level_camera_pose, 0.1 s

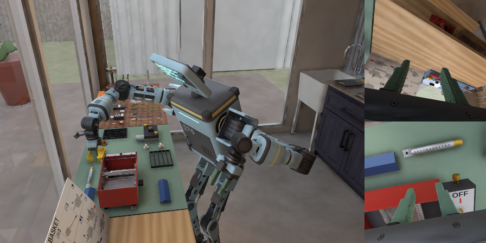R -488 875 1321, 0 100 0, -18 0 98, 37. L 137 752 910, -45 87 -23, 46 0 -89, 54. Base. Camera 1840, 0 45 90, 100 0 0
R378719580500600500482500598037 L534688478455587477546500411054 B500500500

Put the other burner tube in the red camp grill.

R375720581500600500514500599037
